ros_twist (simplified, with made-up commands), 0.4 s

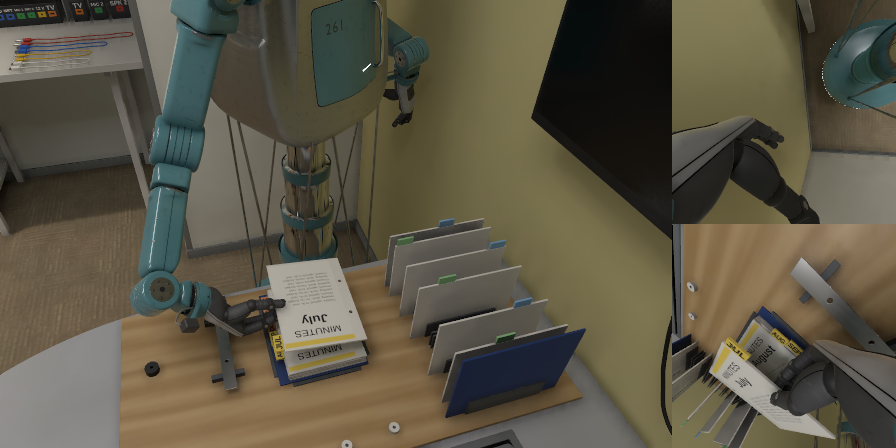R 271 -379 849, 57 82 10, 3 10 -99, 0, tips 15 39 124, 21 52 125, 4 54 125. L 15 318 888, -80 14 -59, -60 -29 74, 96, tips 15 12 123, 21 -106 124, 4 -106 125. Base. Camera 728 -795 1592, -47 59 -66, 77 63 2

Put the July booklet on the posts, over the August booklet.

right_twist: {linear: {x: 0.000, y: -0.001, z: -0.021}, angular: {x: 0.00, y: 0.00, z: 0.09}}
right_gripper: {position: 0.000}
right_thumb: {thumb_x: 0.003, thumb_y: 0.002, thumb_z: 0.000}
right_index: {index_x: 0.000, index_y: 0.000, index_z: 0.000}
right_middle: {middle_x: 0.000, middle_y: 0.000, middle_z: 0.000}
left_twist: {linear: {x: 0.000, y: 0.000, z: 0.000}, angular: {x: 0.00, y: 0.00, z: 0.00}}
left_gripper: {position: 0.096}
left_thumb: {thumb_x: 0.000, thumb_y: 0.000, thumb_z: 0.000}
left_index: {index_x: 0.000, index_y: 0.000, index_z: 0.000}
left_middle: {middle_x: 0.000, middle_y: 0.000, middle_z: 0.000}
cmd_vel: {linear: {x: 0.000, y: 0.000}, angular: {z: 0.000}}
